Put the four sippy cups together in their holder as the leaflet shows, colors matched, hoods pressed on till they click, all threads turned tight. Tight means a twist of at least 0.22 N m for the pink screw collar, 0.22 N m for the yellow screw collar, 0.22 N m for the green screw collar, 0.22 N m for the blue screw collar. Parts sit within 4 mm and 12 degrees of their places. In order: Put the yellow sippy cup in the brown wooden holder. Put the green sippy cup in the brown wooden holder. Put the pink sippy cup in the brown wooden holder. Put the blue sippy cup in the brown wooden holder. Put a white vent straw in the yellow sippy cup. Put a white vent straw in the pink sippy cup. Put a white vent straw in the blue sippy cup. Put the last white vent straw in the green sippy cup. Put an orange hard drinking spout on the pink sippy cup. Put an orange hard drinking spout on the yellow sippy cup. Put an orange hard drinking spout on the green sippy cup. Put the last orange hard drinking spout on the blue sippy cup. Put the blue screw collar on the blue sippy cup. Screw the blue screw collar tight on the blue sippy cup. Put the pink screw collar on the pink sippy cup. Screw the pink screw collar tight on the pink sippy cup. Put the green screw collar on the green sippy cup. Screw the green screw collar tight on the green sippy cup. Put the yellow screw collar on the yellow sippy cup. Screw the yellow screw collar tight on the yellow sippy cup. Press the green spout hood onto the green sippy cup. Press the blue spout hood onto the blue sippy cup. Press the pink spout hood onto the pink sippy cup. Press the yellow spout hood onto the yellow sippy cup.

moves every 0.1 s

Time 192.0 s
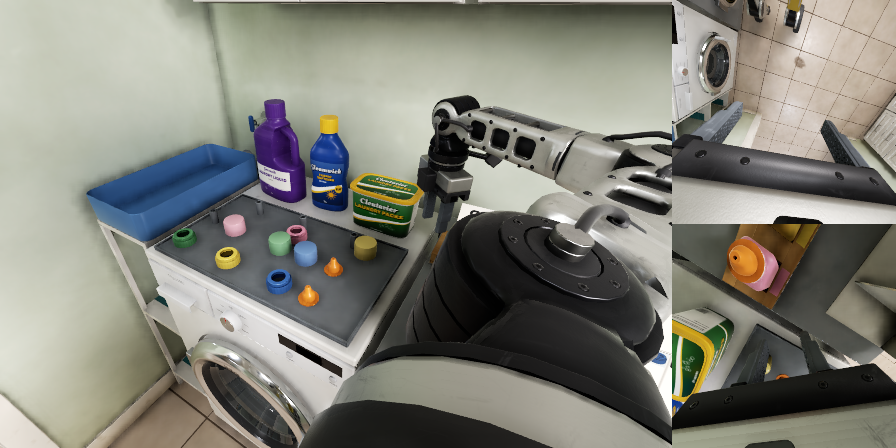C535 R550595387500600501526501403044e582540323 L409519233500600500455500411110e428476164 E437534

R451516500e482501521
R450516499e481501520
R450516499e477498523
R451516499e474494524
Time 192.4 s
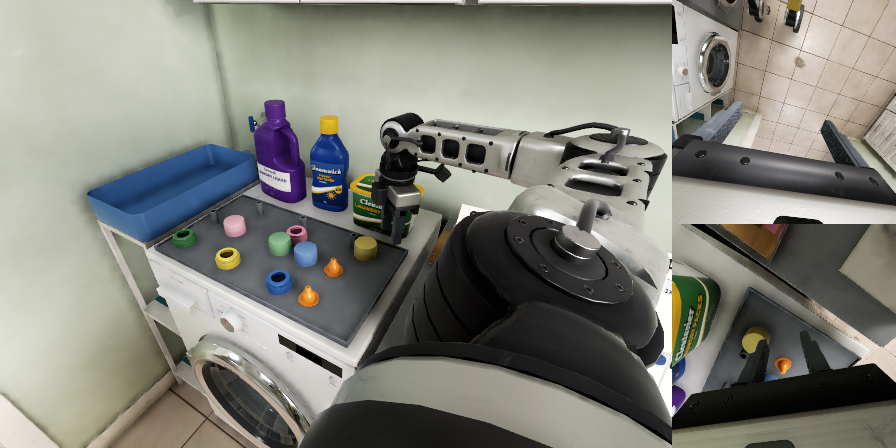C535 R526603387500600501526501403044e573540332 L409519233500600500455500411110e428476164 E437534

R452516499e471494524
R452516500e469495522
R455515500
R465510500
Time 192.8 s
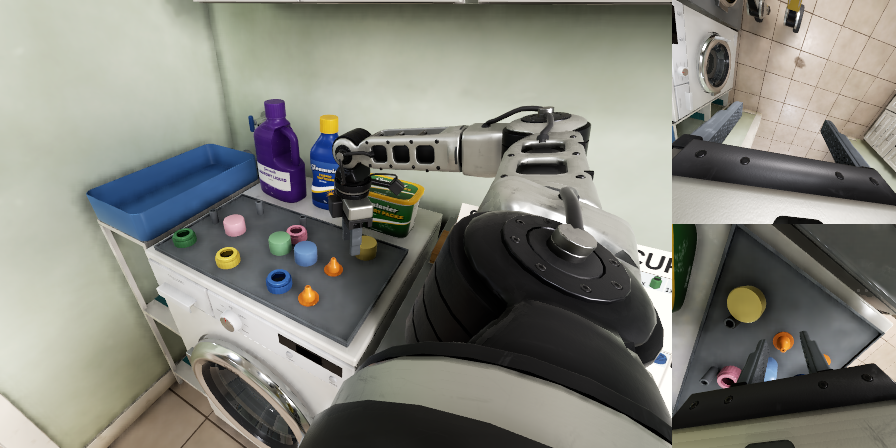C535 R506610386500600501526501403044e560537342 L409519233500600500455500411110e428476164 E437534

R478507499
R489504500
R495502500
hold
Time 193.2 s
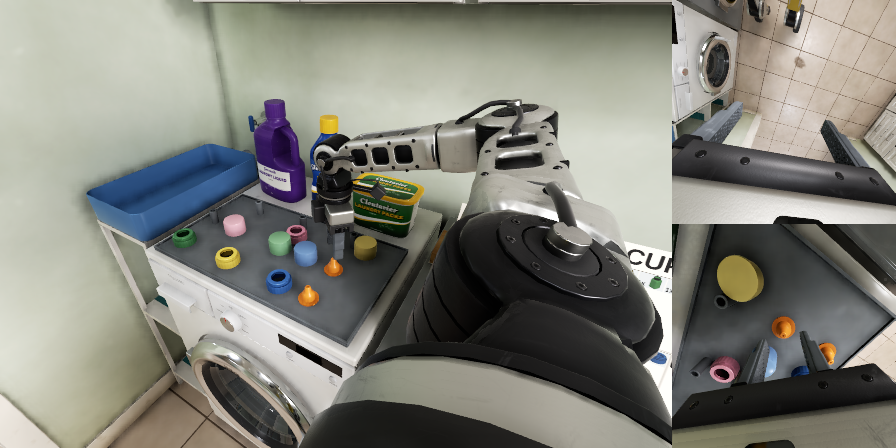C535 R500612386500600501526501403044e555536344 L409519233500600500455500411110e428476164 E437534

hold
hold
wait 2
R500508500499500500500
R499516500
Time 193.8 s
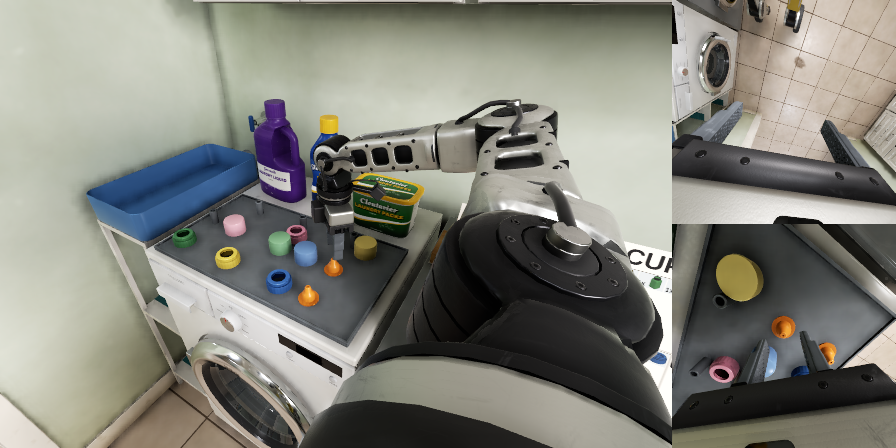C535 R499613386500600500526500403044e554536345 L409519233500600500455500411110e428476165 E437534

R499523501
R499525501
R499522500500499500500
R500517500
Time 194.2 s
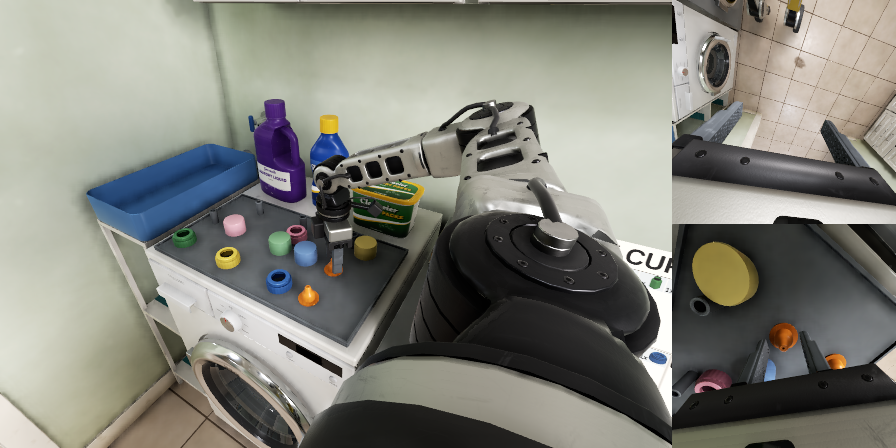C535 R499623386500600500526500404044e550537346 L409519233500600500455500411110e428476164 E437534

R500509500
hold
hold
hold
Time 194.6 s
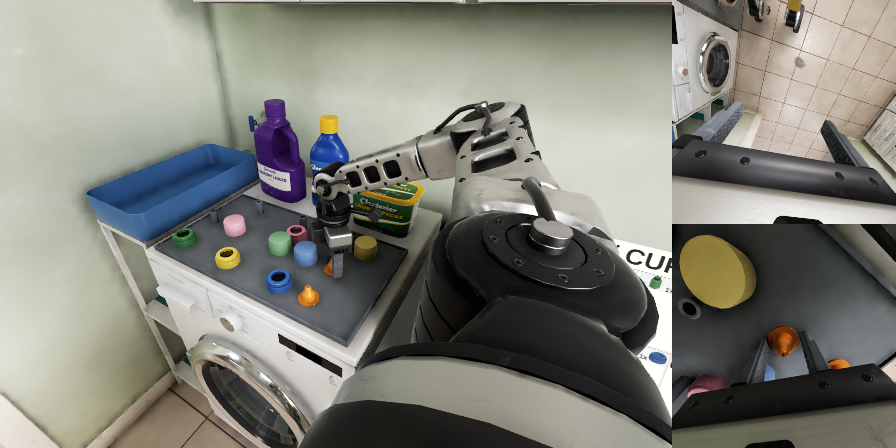C535 R499625386500600500527500404044e549537347 L409519233500600500455500411110e428476164 E437534

R500500501500500500478
hold
R500500500
hold
hold
R500500500500500500495
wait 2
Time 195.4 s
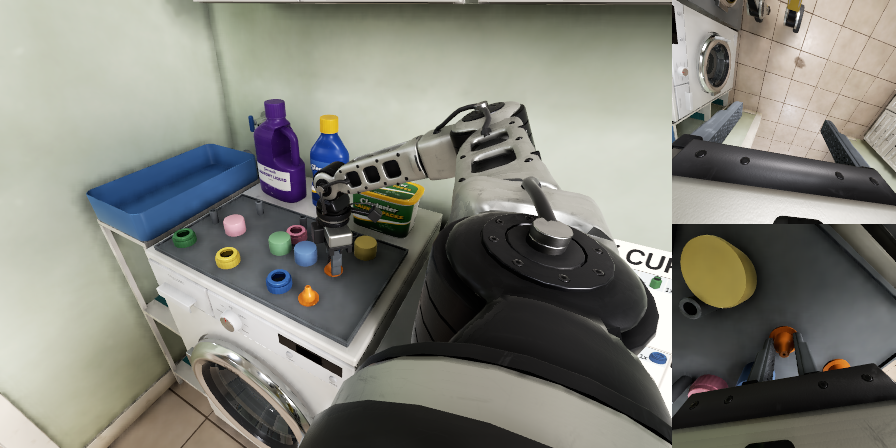C535 R499625386500600500527500404026e549537347 L409519233500600500455500411110e428476164 E437534

R503487500
R508475500
R524472499
R539476497
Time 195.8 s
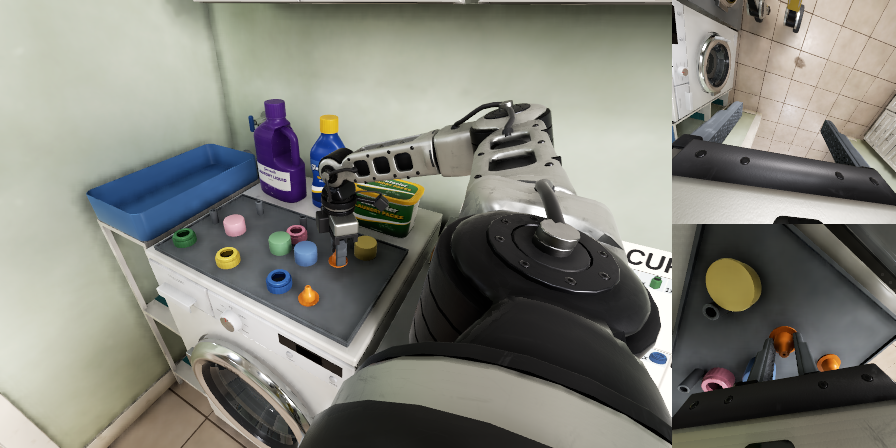C535 R502618386500600500527500404026e556537344 L409519233500600500455500411110e428476164 E437534

R549479497e540508475
R551480497500500500500
R552482496
R553483497
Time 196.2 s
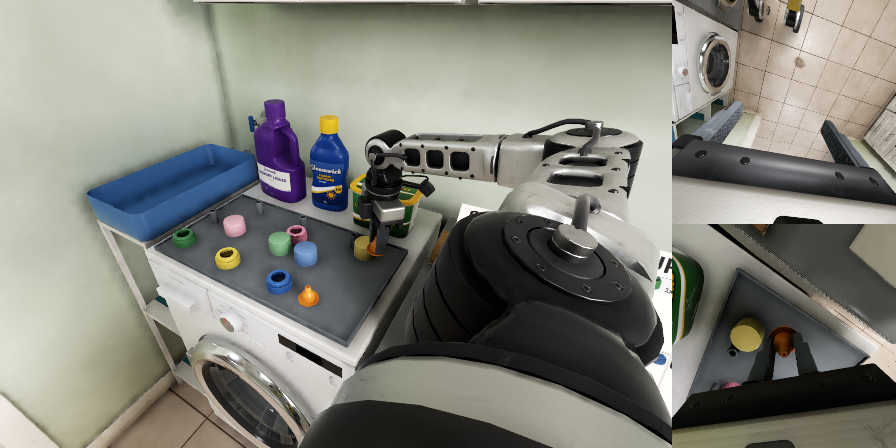C535 R525608385500600500527500404026e573540332 L409519233500600500455500411110e428476164 E437534

R553482497
R553482497e524503472
R552482497e519503476
R552482497e517501476
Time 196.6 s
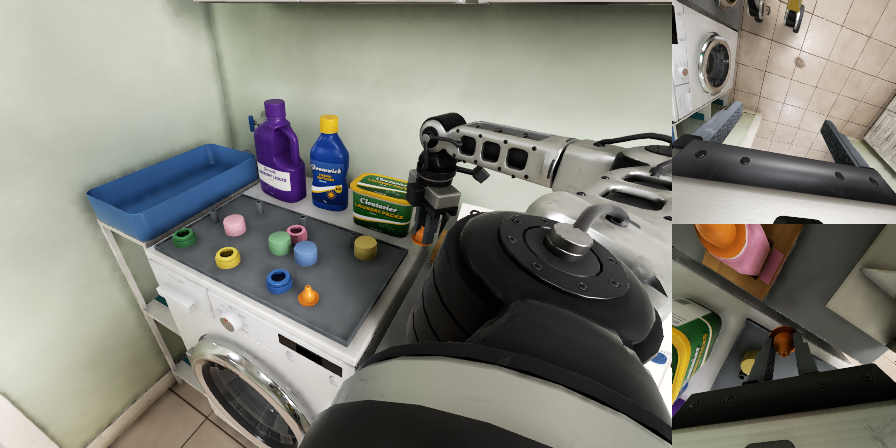C535 R548600384500600500527500404026e583541321 L409519233500600500455500411110e428476164 E437534

R552482497e514498479
R553482497500501499500e512496481
R553483497e510495483
R553484496e508495486
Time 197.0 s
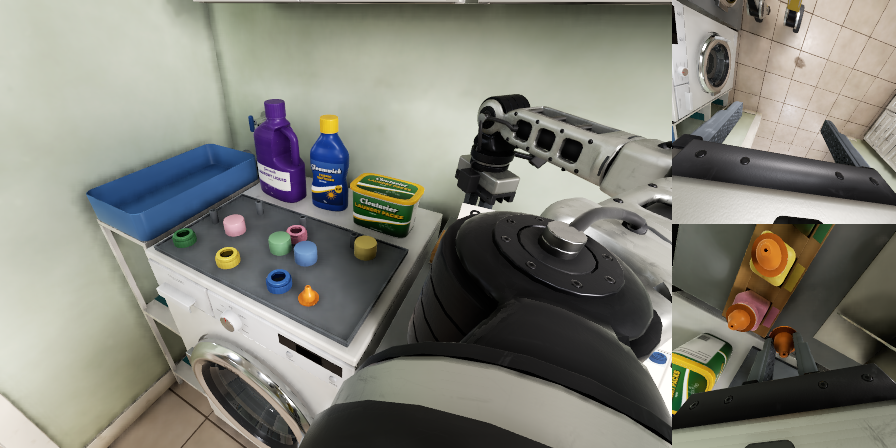C535 R568593382500600500526500403026e589539312 L409519233500600500455500411110e428477164 E437534

R553485497500500500500e506494488
R554488497e504494493
R554496497e502497496
R550504497e500500499
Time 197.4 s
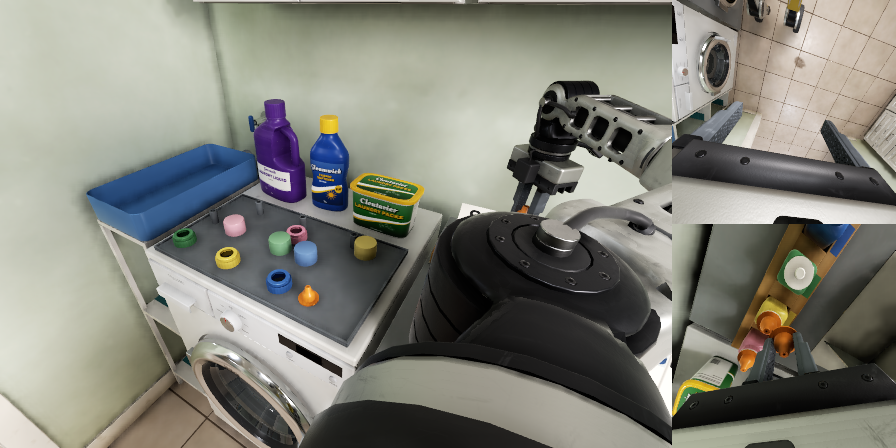C535 R594588381499600500526500403026e591537309 L409519233500600500455500411110e428476164 E437534

R536510498 Le500500500
R520513499
R509510500
R503504501
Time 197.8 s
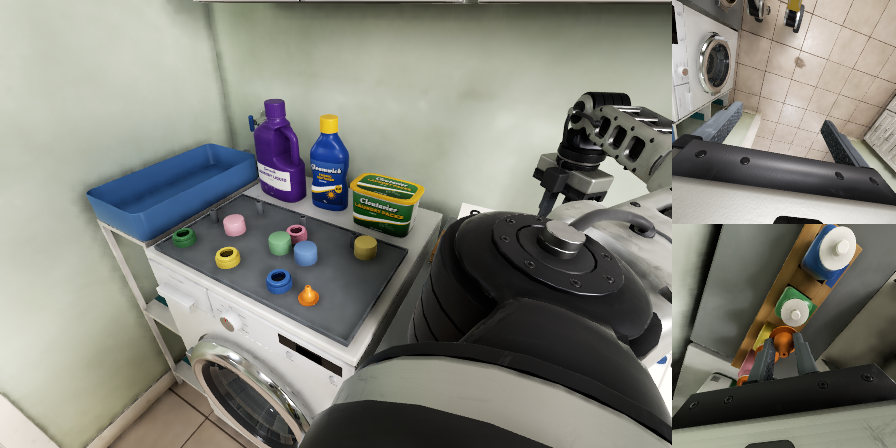C535 R605592380500600500526500403026e590539309 L409519233500600500455500411110e428476164 E437534

R501502500
hold
hold
hold
hold
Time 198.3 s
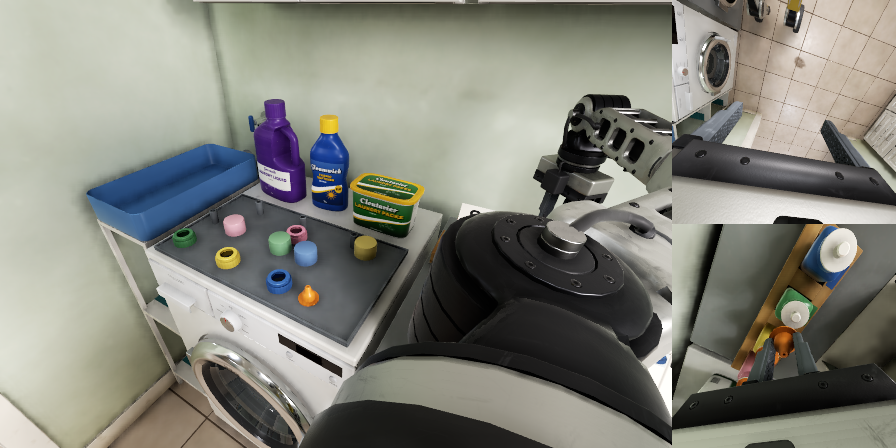C535 R605593380500600500526500403026e590539310 L409519233500600500455500411110e428476164 E437534

R507501496
R514502492
R517506490
R515509491
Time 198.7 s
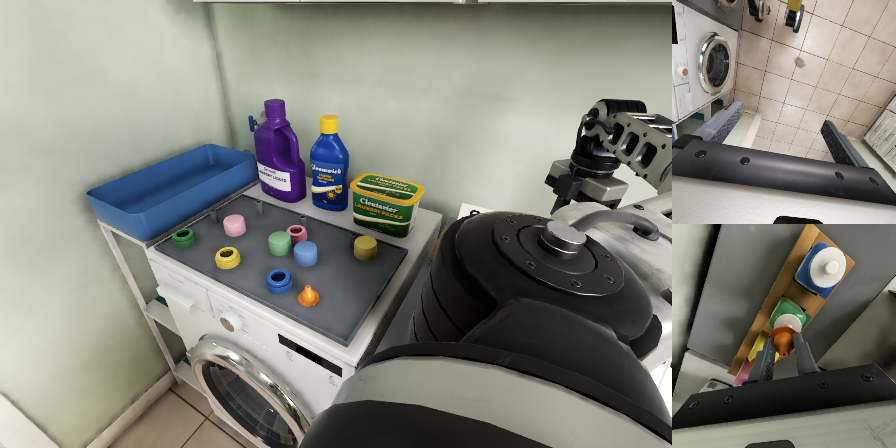C535 R610594377500600500526500403026e591539308 L409519233500600500455500411110e428476165 E437534

R509511495
R503510499
R500509500
R500508501
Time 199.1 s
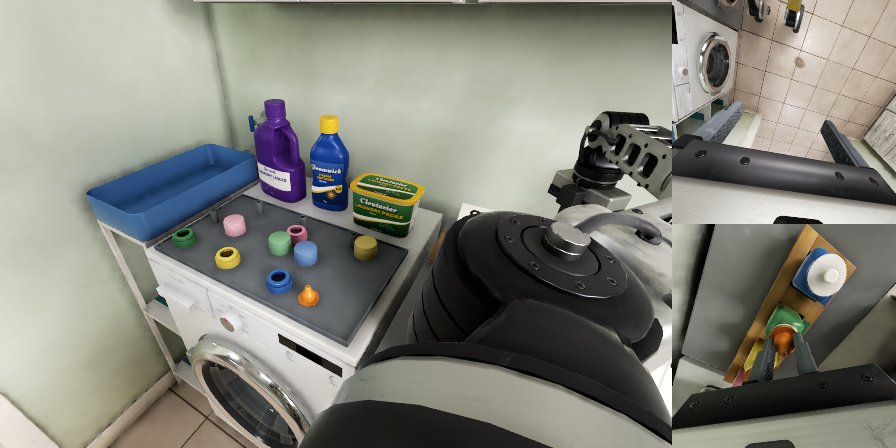C535 R612599376500600500526500403026e591541307 L409519233500600500455500411110e428476164 E437534

hold
hold
hold
hold
R500500500500500500518
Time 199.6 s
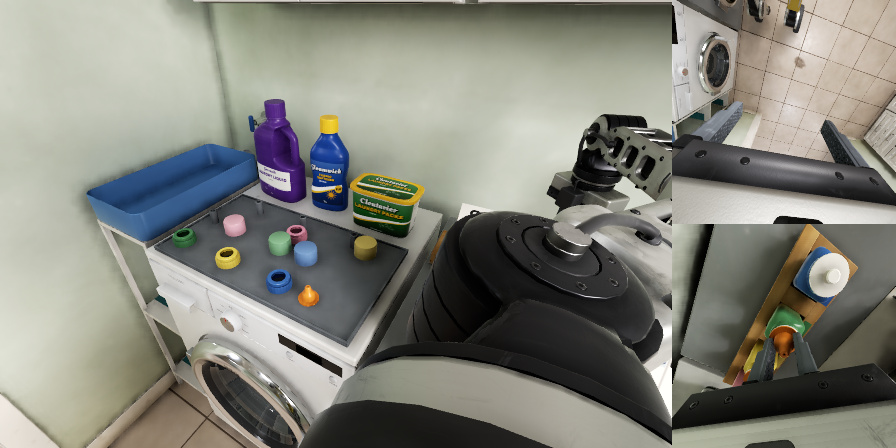C535 R612599376500600500526500403026e591542307 L409519233500600500455500411110e428476164 E437534

hold
hold
hold
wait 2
R500488500
